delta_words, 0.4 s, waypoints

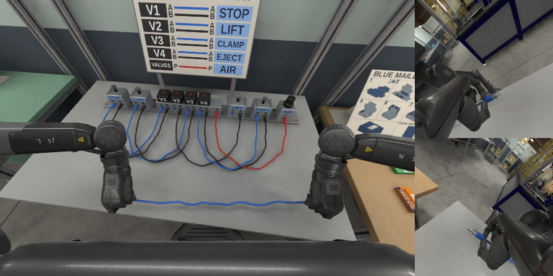R 328 511 113, 0 100 0, -3 0 -100, 0, tips 18 38 106, 19 54 107, 7 44 63, -10 42 56, -22 41 51. L -257 511 127, 0 100 0, 1 0 100, 0, tips 18 -38 106, 21 -54 108, 6 -45 62, -10 -43 55, -22 -42 51. Base. Head 0 54. Camera 1425, 0 82 58, 100 0 0

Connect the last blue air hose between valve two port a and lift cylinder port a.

R left 10 up 20 away 20 tipaway 0 open 1t503522485i505480485m500500500r500501499l501500501 L left 10 up 20 away 30 tipaway 2 cw 5 tipleft 2 open 1t501488493i500511493m500500500r500501500l500500500 B501500500 E499500
